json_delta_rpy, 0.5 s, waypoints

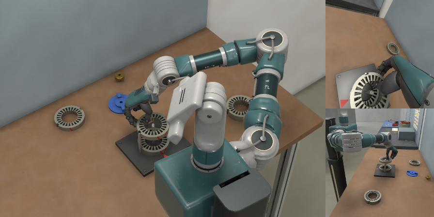R 446 -10 113, -17 -1 -99, 65 75 -12, 17, tips 15 29 124, 23 62 125, 5 61 125, -10 43 56, -22 42 51. Base. Camera -609 477 1420, 60 -32 -73, -49 -87 -1

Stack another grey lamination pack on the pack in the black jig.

{"arm": {"position": {"x": 0.0, "y": 0.0, "z": -16.0}, "rotation": {"roll": -0.4, "pitch": 0.3, "yaw": 0.0}, "grip": 0.04, "thumb": {"thumb_x": 5.8, "thumb_y": 36.9, "thumb_z": -17.0}, "index": {"index_x": -2.4, "index_y": -17.4, "index_z": -7.0}, "middle": {"middle_x": 0.2, "middle_y": -16.7, "middle_z": -8.1}, "ring": {"ring_x": -0.1, "ring_y": 0.3, "ring_z": -0.2}, "little": {"little_x": 0.4, "little_y": 0.0, "little_z": 0.0}}, "base": {"forward": -0.7, "left": -0.8, "turn_left": 0.0}}
